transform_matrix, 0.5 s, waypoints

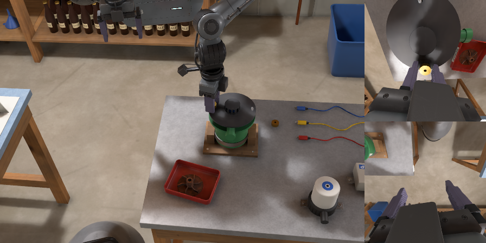R 299 -112 1158, 0 0 -100, 0 -100 0, 94. L 448 141 971, 0 0 -100, 90 -44 0, 34. Base. Camera 1409 34 1973, -67 1 -74, 8 100 -6
right matrix: 1.000 -0.004 0.002 0.299 -0.004 -1.000 0.001 -0.112 0.002 -0.001 -1.000 1.158; gripper: 0.094
left matrix: 0.440 0.898 0.000 0.448 0.898 -0.440 0.001 0.141 0.001 0.000 -1.000 0.971; gripper: 0.034
base: 0.000 0.000 0.000

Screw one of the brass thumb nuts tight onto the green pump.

right matrix: 1.000 -0.003 0.002 0.299 -0.003 -1.000 0.001 -0.112 0.002 -0.001 -1.000 1.158
left matrix: -0.631 0.776 -0.001 0.448 0.776 0.631 -0.001 0.141 0.000 -0.001 -1.000 0.971
